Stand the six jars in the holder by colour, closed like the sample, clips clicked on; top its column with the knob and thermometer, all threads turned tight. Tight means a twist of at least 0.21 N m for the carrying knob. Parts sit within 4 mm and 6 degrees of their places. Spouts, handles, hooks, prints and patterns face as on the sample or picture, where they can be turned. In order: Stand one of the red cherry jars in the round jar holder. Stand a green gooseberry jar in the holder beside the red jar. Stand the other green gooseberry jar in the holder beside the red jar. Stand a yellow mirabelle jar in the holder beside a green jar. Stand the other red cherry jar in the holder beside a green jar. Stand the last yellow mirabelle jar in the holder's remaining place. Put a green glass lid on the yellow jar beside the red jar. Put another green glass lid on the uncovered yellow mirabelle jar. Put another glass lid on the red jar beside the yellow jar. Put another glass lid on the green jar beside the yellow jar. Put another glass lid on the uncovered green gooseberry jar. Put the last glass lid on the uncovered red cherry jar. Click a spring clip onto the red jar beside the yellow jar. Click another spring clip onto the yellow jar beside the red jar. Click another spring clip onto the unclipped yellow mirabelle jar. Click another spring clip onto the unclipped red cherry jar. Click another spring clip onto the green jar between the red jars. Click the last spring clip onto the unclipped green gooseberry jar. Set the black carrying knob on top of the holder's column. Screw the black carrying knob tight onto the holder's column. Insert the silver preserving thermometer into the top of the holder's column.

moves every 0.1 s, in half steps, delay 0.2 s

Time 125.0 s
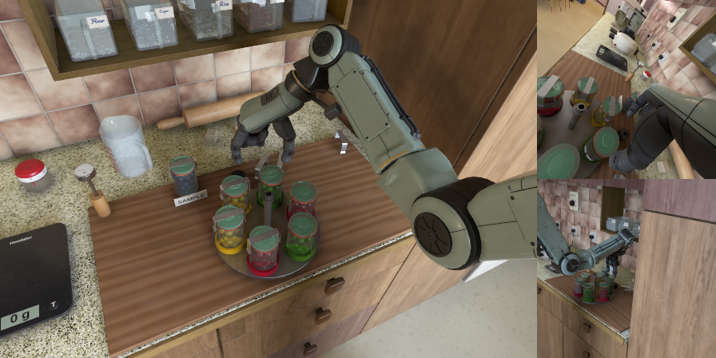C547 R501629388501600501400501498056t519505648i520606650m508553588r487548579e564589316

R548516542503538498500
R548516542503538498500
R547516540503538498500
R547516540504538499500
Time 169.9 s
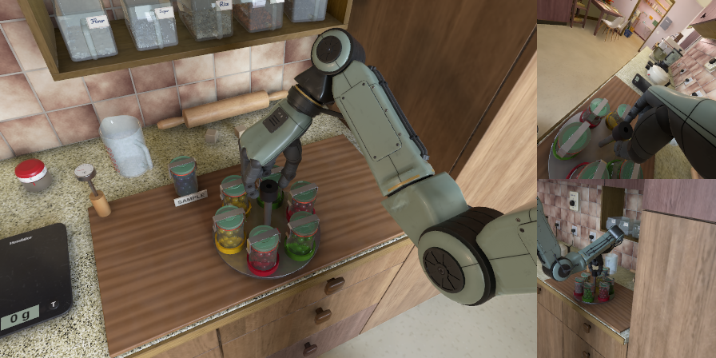C547 R504625362500600501413500450025t519526648i519587650m508552590r487549580e565594307

R502498496500500500500
hold
hold
R500502503499504498500t500502500i500499500
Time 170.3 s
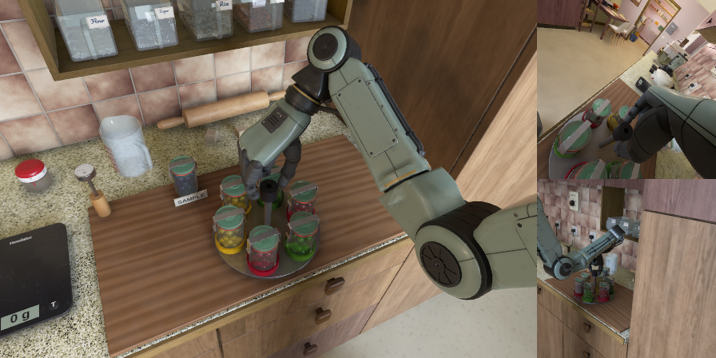C547 R504624361500600500415500448025t519526648i519587650m508552590r487549580e564593309

R498500501500508500500t500504500i500496500
R500500500500514500500t500504500
R502500499500524500500t500504500i500496500
R500500500500550500500t500503500i500496500
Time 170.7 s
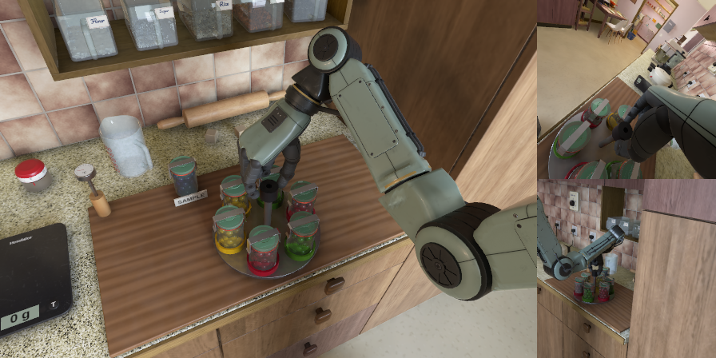C547 R503625362500600500412500452021t519529648i520585650m508552590r487549580e565593309

R502500499500578500500t500503500i500496500
R502500499500586500500t500498500i500496500
R500500497501584502500t501502500i500498500
R502500499503580500500t502507499i501493499m500500497r500500497
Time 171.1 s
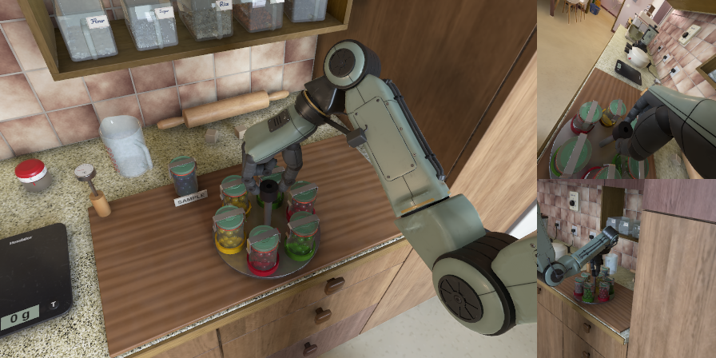C547 R504625362501600499400501494017t519531649i520582650m508552590r487549580e569597300

R500500500503576500500t502513497i502489497m500499496r500500496
R500500500500572500500i502488497m500500496
R500500500500570500500t502513497i502487497m500500496r500500497
R500500500502568499500m500500496r500500497
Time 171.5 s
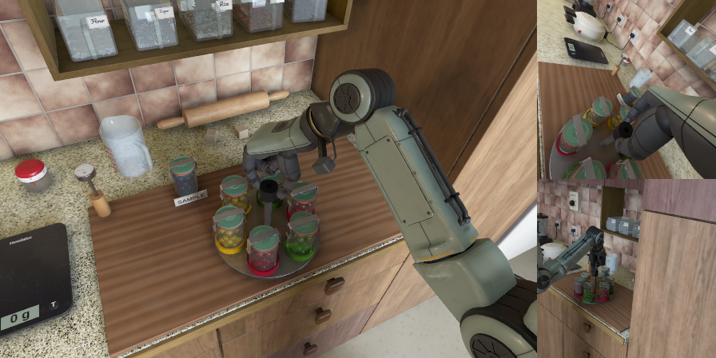C547 R504625362500600499414501550016t519532648i520581650m508552586r487549577e575601286

R499498498503568500500m500500496r500500497
R499500498502568499500m500500496r500500497
R499500498502568499500m500500496r500501497
R497500500500568500500
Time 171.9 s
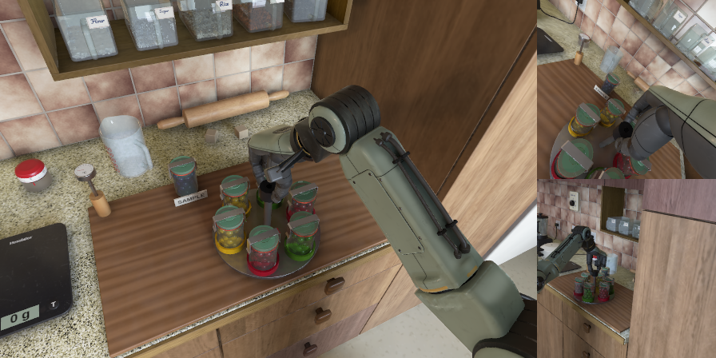C547 R504625362500600499450500587016t519532648i521581650m508552581r487549573e576602280

R497500500500572500500i501487497m500501497r500501497
R498500501499576498500
R498500501499580498500
R498500501499584498500m500501499r499502499
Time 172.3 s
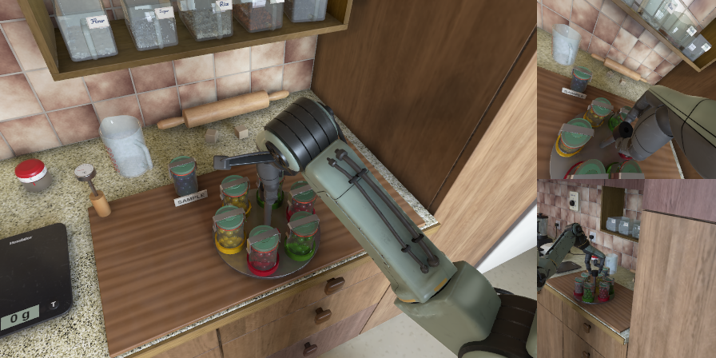C547 R504625362499600500502500600016t519532648i520581650m508553577r487550569e571601281

R498500501499576498500
R498498501499544498500
R498498501499514498500
R500500500499502498500
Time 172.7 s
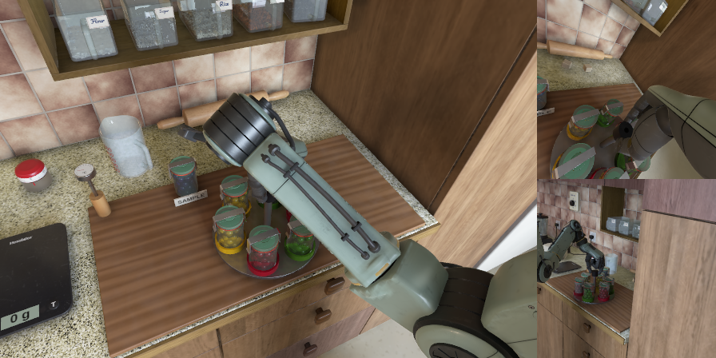C547 R504625362499600501555500583017t519532648i520581650m508554576r486552568e559598288

hold
R500500500499498498500t501508498i501492498
R500500500499494498500t500502500i500498500
R500500500500490500500t499500500i500501500
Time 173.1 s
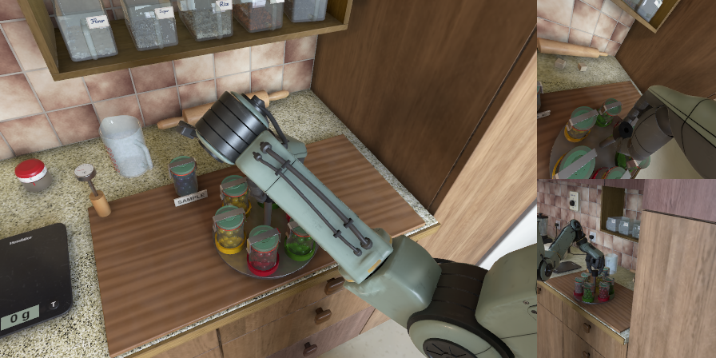C547 R504625362500600500557500582017t519532648i520581650m508554576r486552568e557597289

R500500500500486500500t499499500
R500500500500474500500i500501500
R502500499498448501500t500499500
R502500499498426501500t500496500i500503500
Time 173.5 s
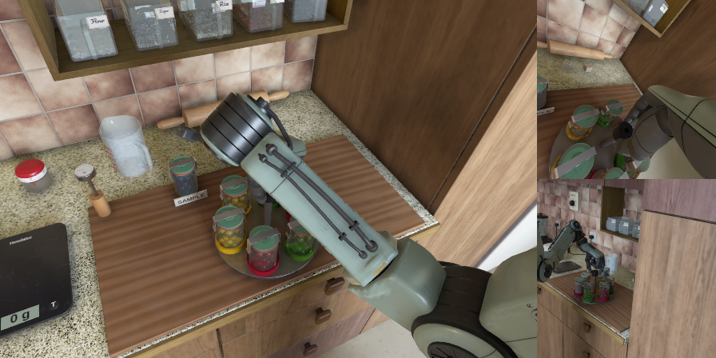C547 R503625362500600500549500587019t519530649i520582650m508554576r486552568e558597288

R503500498500420500500i499504500m500499505r500498504
R502500499501424502500i500503500m500499507r500499506
R500500500501428502500t501498500m500500507r500499506
R500500500501430502500m500500507r501499506
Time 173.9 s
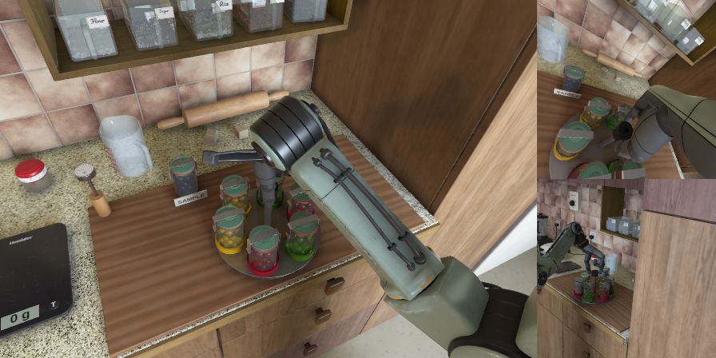C547 R504625361501600499498501600024t519527649i519586650m508553579r486550570e568600282

R500500500501432502500m500500503r501498505
R501500502500432503500m500500503r500499504
R503500500498432501500m499500503
R501500502500432500500
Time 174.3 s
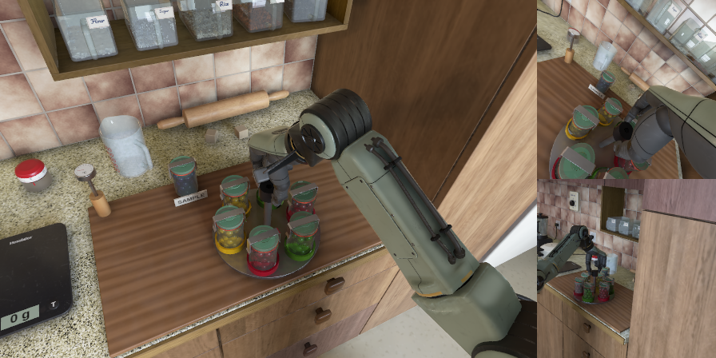C547 R504625362501600500448500585025t520526649i520587650m508553586r487549578e575602279

R501500502500432500500m500500502
R500500500498430501500
R500500500498428501500m500500501
R500500503500424500500
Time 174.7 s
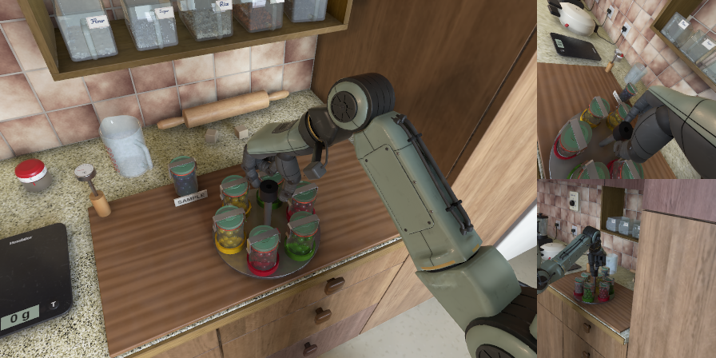C547 R504625362501600500412500548025t520526649i520587650m508553589r486549579e575601284

R500500503500418500500
R501500502497414500500
R500500500497410500500
R497500500499422498500
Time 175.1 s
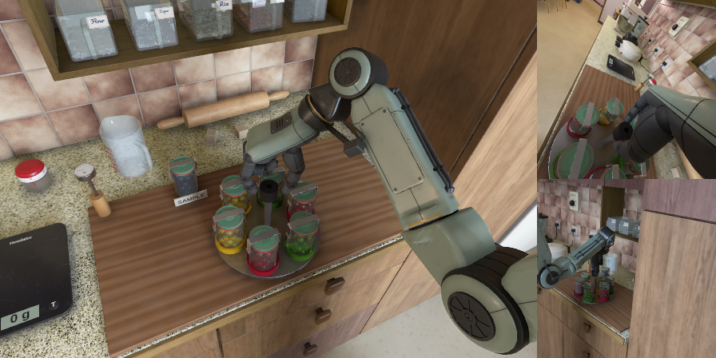C547 R504625362500600501400500490025t520525649i520587650m508553589r486549579e571598296

R498498501499458498500
hold
hold
hold
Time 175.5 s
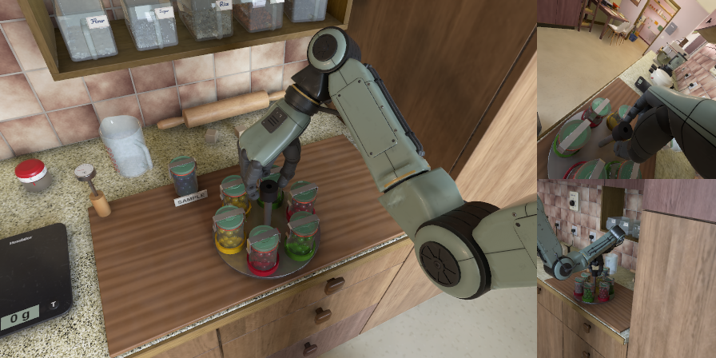C547 R503625362500600500415500448025t520525649i520587650m508553589r486549579e565593309

hold
R498502501500504500500t500501500i500497500
R499502498500508500500t500504500i500494500
R500500497500514500500t500505500i500493500
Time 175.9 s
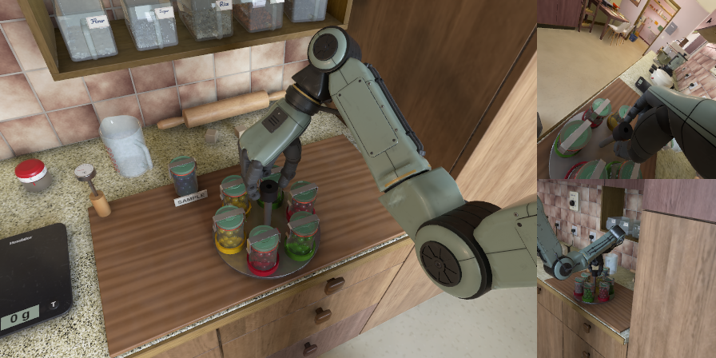C547 R504625362500600500414500449025t520526649i520587650m508553589r486549579e564593309

R502500499500522500500t500504500i501493500
R500500500500550500500t500504500i501493500
R501500502500578500500t500504500i500498499
R503500500500586500500t501503499i500494498
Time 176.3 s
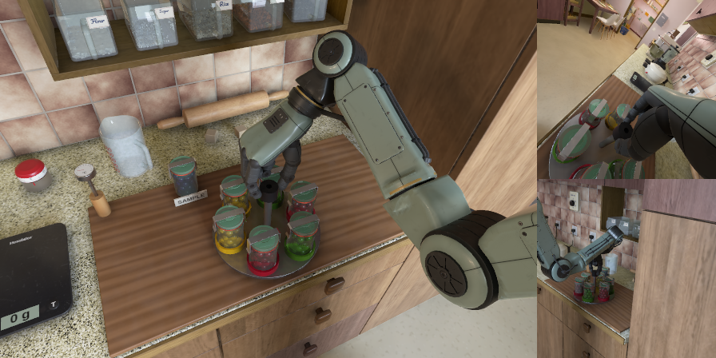C547 R504625362500600500407500462018t519530649i521581651m508553589r486549579e566594306

R502500499500584500500t501507498i501489497m500500497r500500498
R502500499503580500500t501511497i502484496m500500496r500500496
R502500499503576500500
R502500499500572500500t502511498m500500496r500500497
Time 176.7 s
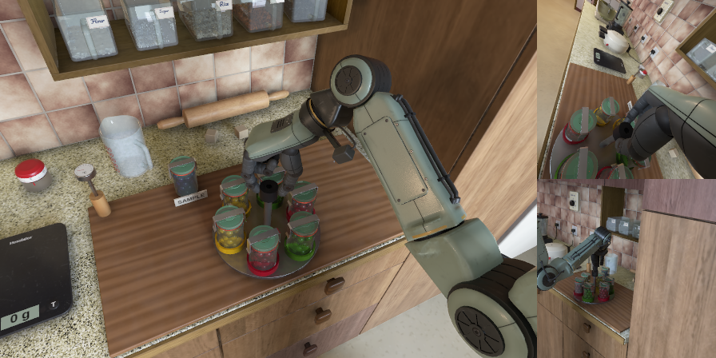C547 R504625362500600499403501525016t519531648i520580650m508553588r486549578e572599292

R502500499500570500500m500500496r500500497
R502500499502568499500m500500496r500501497
R500500497502568499500m500500496r500501497
R500500497502568499500m500500496r500501497
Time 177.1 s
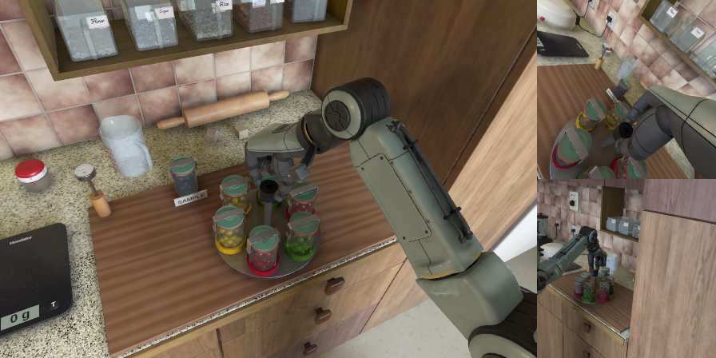C547 R504625362500600499430501571016t519532648i521579650m508553583r486549573e576601282

R500500497502568499500
R500500497500568500500m500500497r500501497
R500500497499572498500
R500500497499576498500m500501498r500501498
